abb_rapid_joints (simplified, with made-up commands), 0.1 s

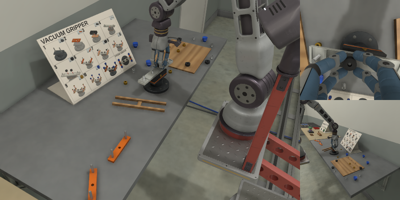R joints 14 13 123 0 44 -108, 704 -102 108, 0 0 -100, -7 100 0, 11, tips 18 -13 146, 18 13 146, -18 13 147, -18 -13 147. Torso joints 379. Base. Camera 270 809 750, 36 -67 -65, -88 -47 0
MoveAbsJ [13.8,13.0,123.3,-0.1,43.6,-107.8], v10, fine, tool0;
g_MoveTo 10.7;
Set_thumb [18.3,-13.4,146.4];
Set_index [18.4,13.3,146.3];
Set_middle [-18.4,13.4,146.6];
Set_ring [-18.4,-12.9,147.0];
Set_torso [379.3];
Set_base [0.0,0.0,0.0];

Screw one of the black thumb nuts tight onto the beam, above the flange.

MoveAbsJ [13.8,13.0,123.3,-0.1,43.6,-107.6], v10, fine, tool0;
g_MoveTo 9.6;
Set_thumb [18.3,-12.4,146.4];
Set_index [18.4,12.9,146.2];
Set_middle [-18.4,11.4,146.6];
Set_ring [-18.4,-9.9,146.0];
Set_base [0.0,-0.2,0.0];
